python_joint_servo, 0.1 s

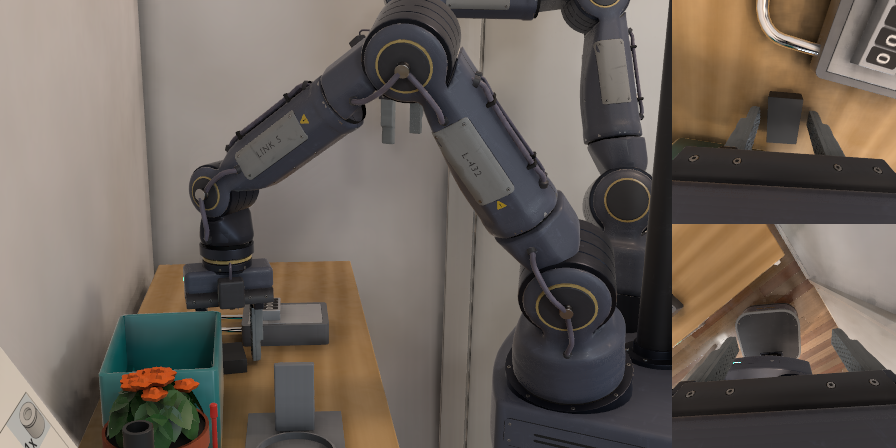R joints -16 14 11 84 -21 91 27, 420 -148 248, 0 0 -100, 0 -100 0, 110. L joints 12 27 2 97 -25 55 -46, 467 319 17, 0 0 -100, -77 -64 0, 55. Torso joints 398. Base. Camera -126 1185 476, 43 -86 -26, -89 -45 0
right.servo_j([-0.272, 0.252, 0.189, 1.458, -0.359, 1.596, 0.479])
right.gripper.move(0.110)
left.servo_j([0.217, 0.474, 0.034, 1.688, -0.443, 0.962, -0.810])
left.gripper.move(0.055)
torso.move(0.398)
base.move(0.000, 0.000, 0.000)

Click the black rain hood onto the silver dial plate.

left.servo_j([0.218, 0.474, 0.034, 1.686, -0.442, 0.964, -0.812])
left.gripper.move(0.019)
